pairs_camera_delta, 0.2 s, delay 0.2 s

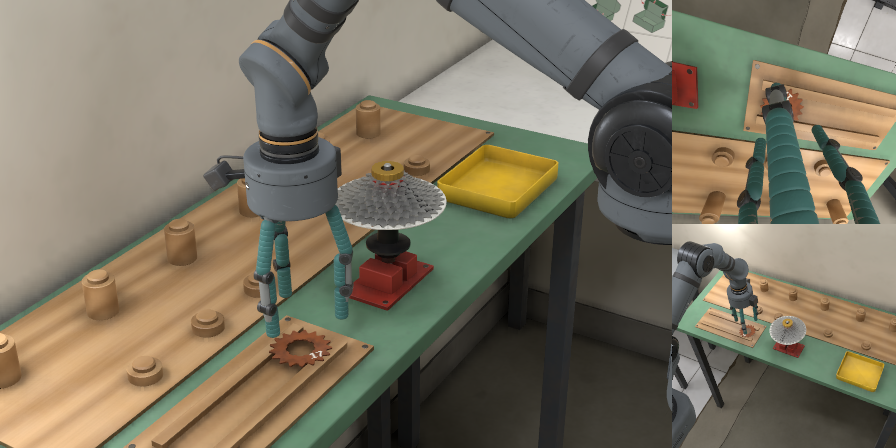R -42 96 1299, 4 88 47, 39 42 -82, 81. Base. Camera 775, -3 -88 -48

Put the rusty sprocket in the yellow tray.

position x=+1 y=+29 z=+18 rotation rx=+0.2 ry=-3.2 rz=-1.0 | base forward=+0 left=+0 turn_left=+0.0
